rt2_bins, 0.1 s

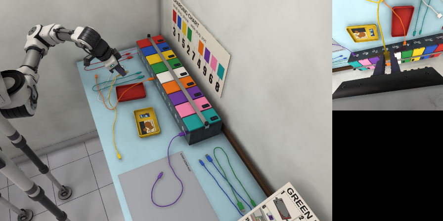R 656 -13 1050, 43 -6 -90, 15 99 1, 15. Base. Camera 368 -815 1799, 34 53 -78, 84 -55 -1

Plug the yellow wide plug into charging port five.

0 141 132 115 128 133 128 255 128 128 128
